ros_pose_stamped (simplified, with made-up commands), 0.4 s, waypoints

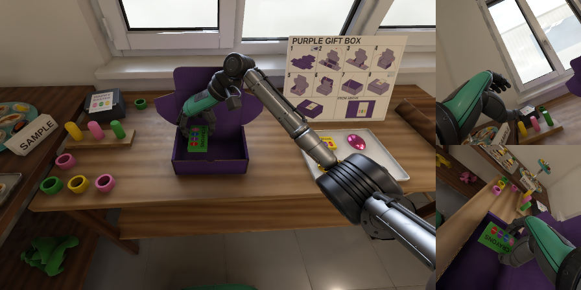R 552 26 105, 1 1 -100, 5 100 1, 50, tips 15 14 124, 24 79 126, 6 79 125, -10 42 56, -22 42 51. L 399 410 263, 80 -30 -53, -55 -1 -83, 55, tips 15 -12 124, 21 -82 126, 4 -82 126, -13 -83 121, -27 -85 109. Base. Head -3 40. Camera 153 -5 502, 66 -5 -75, -6 -100 1
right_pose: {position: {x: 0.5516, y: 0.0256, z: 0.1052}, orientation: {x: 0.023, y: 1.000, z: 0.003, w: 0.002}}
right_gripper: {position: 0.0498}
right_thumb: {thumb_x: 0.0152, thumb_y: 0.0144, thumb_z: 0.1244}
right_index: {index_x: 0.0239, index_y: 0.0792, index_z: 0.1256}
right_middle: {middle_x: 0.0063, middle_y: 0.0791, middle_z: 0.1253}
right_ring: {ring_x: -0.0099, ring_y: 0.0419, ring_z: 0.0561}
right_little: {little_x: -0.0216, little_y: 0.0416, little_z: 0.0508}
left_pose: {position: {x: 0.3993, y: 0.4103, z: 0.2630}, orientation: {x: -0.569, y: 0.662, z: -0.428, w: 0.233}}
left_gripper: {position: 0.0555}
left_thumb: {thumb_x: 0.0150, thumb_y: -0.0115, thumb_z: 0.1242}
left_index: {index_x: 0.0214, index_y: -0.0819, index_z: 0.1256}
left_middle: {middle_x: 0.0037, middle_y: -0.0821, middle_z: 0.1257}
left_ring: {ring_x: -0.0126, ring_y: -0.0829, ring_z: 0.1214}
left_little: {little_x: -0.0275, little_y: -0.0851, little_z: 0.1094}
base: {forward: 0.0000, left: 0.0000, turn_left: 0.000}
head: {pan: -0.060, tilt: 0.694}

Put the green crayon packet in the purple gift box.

right_pose: {position: {x: 0.5388, y: 0.0305, z: 0.0819}, orientation: {x: 0.022, y: 1.000, z: 0.001, w: 0.004}}
right_gripper: {position: 0.0347}
right_thumb: {thumb_x: 0.0154, thumb_y: 0.0230, thumb_z: 0.1235}
right_index: {index_x: 0.0235, index_y: 0.0751, index_z: 0.1253}
right_middle: {middle_x: 0.0062, middle_y: 0.0747, middle_z: 0.1245}
right_ring: {ring_x: -0.0104, ring_y: 0.0415, ring_z: 0.0567}
right_little: {little_x: -0.0211, little_y: 0.0412, little_z: 0.0511}
left_pose: {position: {x: 0.3991, y: 0.4102, z: 0.2630}, orientation: {x: -0.569, y: 0.662, z: -0.428, w: 0.233}}
left_gripper: {position: 0.0557}
left_thumb: {thumb_x: 0.0152, thumb_y: -0.0107, thumb_z: 0.1248}
left_index: {index_x: 0.0214, index_y: -0.0817, index_z: 0.1256}
left_middle: {middle_x: 0.0037, middle_y: -0.0822, middle_z: 0.1257}
left_ring: {ring_x: -0.0126, ring_y: -0.0827, ring_z: 0.1213}
left_little: {little_x: -0.0274, little_y: -0.0850, little_z: 0.1092}
base: {forward: 0.0001, left: 0.0000, turn_left: 0.000}
